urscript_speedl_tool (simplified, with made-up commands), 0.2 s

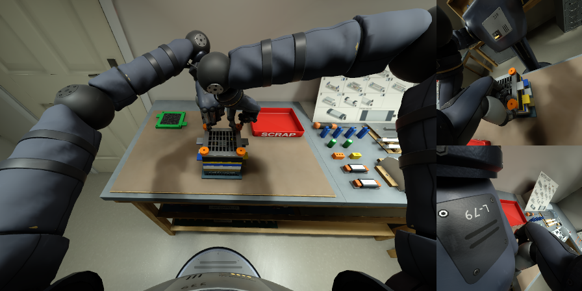R 65 311 370, 0 100 0, 76 0 65, 9, tips 15 30 124, 16 66 125, 6 44 73, -10 40 65, -21 39 58. L -37 312 373, 0 100 -1, -34 1 94, 10, tips 16 -29 125, 15 -64 125, 7 -44 73, -10 -40 65, -21 -39 59. Base. Head 0 48. Camera 466, 0 74 67, 100 0 0

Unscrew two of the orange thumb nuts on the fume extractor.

right: speedl(in_tool([0.001, 0.003, 0.000, -0.02, 0.01, -0.99]), a=5)
right: rq_move(255)
right: set_thumb([0.006, 0.013, -0.006])
right: set_index([0.007, -0.015, -0.007])
right: set_middle([0.000, 0.001, -0.006])
right: set_ring([0.000, 0.000, -0.006])
right: set_little([0.003, 0.000, -0.006])
left: speedl(in_tool([0.001, -0.001, 0.005, -0.03, 0.01, -1.00]), a=5)
left: rq_move(255)
left: set_thumb([0.000, 0.032, 0.009])
left: set_index([-0.005, -0.031, 0.014])
left: set_middle([0.000, 0.000, -0.006])
left: set_ring([0.000, 0.000, -0.006])
left: set_little([0.000, -0.005, -0.006])
set_base([0.000, 0.000, 0.00])
set_head([0.00, 0.00])
